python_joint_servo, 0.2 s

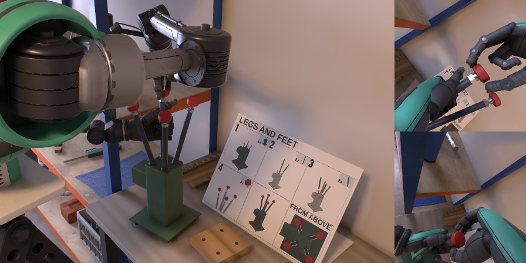R joints 82 9 -90 75 65 -69 38, 512 85 389, -15 -15 -98, 84 49 -21, 35, tips 14 21 125, 24 72 125, 6 71 125, -10 39 63, -21 38 57. L joints 27 36 -66 81 52 25 96, 507 18 317, 23 -96 16, -96 -20 18, 0, tips 62 -98 78, 23 -43 56, 5 -44 53, -13 -43 52, -28 -41 58. Torso joints 437. Base. Camera -284 -741 897, 66 58 -48, 66 -75 1
right.servo_j([1.435, 0.157, -1.566, 1.313, 1.128, -1.201, 0.671])
right.gripper.move(0.035)
right.move_thumb(0.014, 0.021, 0.125)
right.move_index(0.024, 0.072, 0.125)
right.move_middle(0.006, 0.071, 0.125)
right.move_ring(-0.010, 0.039, 0.063)
right.move_little(-0.021, 0.038, 0.057)
left.servo_j([0.472, 0.625, -1.147, 1.410, 0.901, 0.432, 1.679])
left.gripper.move(0.000)
left.move_thumb(0.062, -0.098, 0.078)
left.move_index(0.023, -0.043, 0.056)
left.move_middle(0.005, -0.044, 0.053)
left.move_ring(-0.013, -0.043, 0.052)
left.move_little(-0.028, -0.041, 0.058)
torso.move(0.437)
base.move(0.000, 0.000, 0.000)

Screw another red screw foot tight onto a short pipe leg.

right.servo_j([1.371, 0.178, -1.455, 1.193, 1.406, -1.124, -0.009])
right.move_thumb(0.015, 0.021, 0.125)
right.move_ring(-0.010, 0.040, 0.064)
right.move_little(-0.021, 0.038, 0.058)
left.servo_j([0.452, 0.627, -1.121, 1.435, 0.915, 0.391, 1.634])
left.move_thumb(0.065, -0.095, 0.080)
left.move_index(0.023, -0.045, 0.056)
left.move_middle(0.005, -0.047, 0.053)
left.move_ring(-0.013, -0.045, 0.050)
left.move_little(-0.028, -0.041, 0.057)
